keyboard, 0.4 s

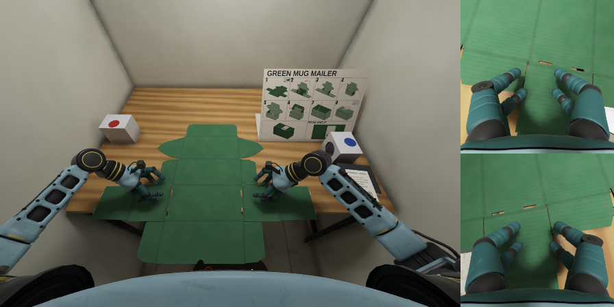R 111 577 259, -60 80 0, 15 11 98, 50, tips 19 -33 131, 19 33 131, -19 28 131, -19 -33 131. L -268 578 263, 60 80 1, 15 -10 -98, 49, tips 19 33 131, 19 -33 131, -19 -25 130, -19 33 131. Base. Head 0 54. Camera 1386, 0 81 58, 100 0 0

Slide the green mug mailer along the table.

R> a1 r20 w1 i1 e2 j2 middle 0 5 -1 L> a9 r20 w11 k4 q4 l2 x10 thumb 0 -5 0 index 0 5 0 middle 0 6 -1 ring 0 -5 0
